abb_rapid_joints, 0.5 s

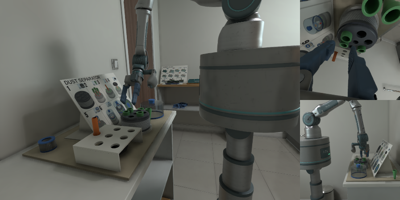R joints -9 58 111 63 44 -164, 432 221 1003, -28 58 -77, -91 -42 2, 41. Torso joints 451. Base. Camera -93 702 1177, 63 -74 -23, -77 -64 -6
MoveAbsJ [-9.2,58.4,111.1,62.9,43.9,-164.4], vmax, fine, tool0;
g_MoveTo 41.4;
Set_torso [450.7];
Set_base [0.0,0.0,0.0];

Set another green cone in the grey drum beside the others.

MoveAbsJ [-0.7,55.5,106.6,56.8,47.4,-155.3], vmax, fine, tool0;
